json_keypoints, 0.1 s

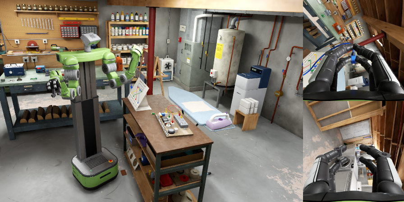R 580 -537 567, 90 -41 -11, 0 -24 97, 30, tips 18 -23 147, 18 23 147, -18 23 147, -18 -23 147. L 255 377 700, -85 52 -7, 20 44 87, 0, tips 19 3 146, 18 -6 146, -18 -10 146, -18 11 146. Base. Camera 1977 -996 1091, -67 63 -39, 68 73 4
{"right": {"points": [471.1, -487.3, 579.9, 579.5, -531.0, 542.9, 579.7, -543.2, 591.4], "thumb": [18.3, -23.2, 146.7], "index": [18.4, 22.8, 146.7], "middle": [-18.4, 23.0, 146.8], "ring": [-18.4, -22.7, 146.8]}, "left": {"points": [357.2, 314.2, 707.7, 257.3, 381.4, 708.3, 253.2, 372.6, 690.9], "thumb": [18.6, 3.3, 146.1], "index": [18.4, -5.6, 146.1], "middle": [-18.4, -10.5, 145.8], "ring": [-18.4, 10.6, 145.6]}, "base": [0.0, 0.0, 0.000]}

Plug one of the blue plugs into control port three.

{"right": {"points": [471.4, -487.8, 579.7, 579.7, -531.5, 542.6, 579.9, -543.6, 591.1]}, "left": {"points": [357.5, 313.8, 707.7, 257.6, 381.0, 708.4, 253.6, 372.2, 690.9], "thumb": [18.8, -26.8, 125.1], "index": [18.4, 36.2, 113.7], "middle": [-18.4, 30.8, 115.7], "ring": [-18.4, -30.3, 116.2]}, "base": [48.7, -16.0, 0.020]}
